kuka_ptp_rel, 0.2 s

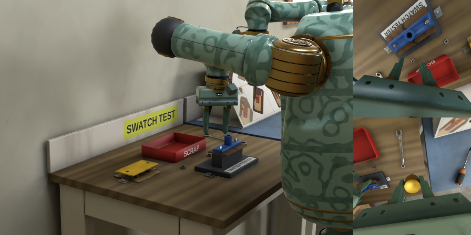R joints 122 64 -105 121 -113 110 -160, 406 -287 1061, 1 1 -100, 0 -100 -1, 37. L joints 106 1 -106 93 122 -88 69, 411 -61 951, 1 0 -100, 73 68 1, 44. Torso joints 322. Base. Camera -387 1345 1387, 54 -81 -24, -83 -56 1

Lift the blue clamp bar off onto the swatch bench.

R: PTP_REL {A1 -0.02, A2 -0.04, A3 -0.01, A4 -0.07, A5 0.00, A6 -0.01, A7 -0.03}
R: GRIP(32.0)
L: PTP_REL {A1 0.07, A2 3.90, A3 3.35, A4 8.85, A5 0.04, A6 -3.36, A7 -13.59}
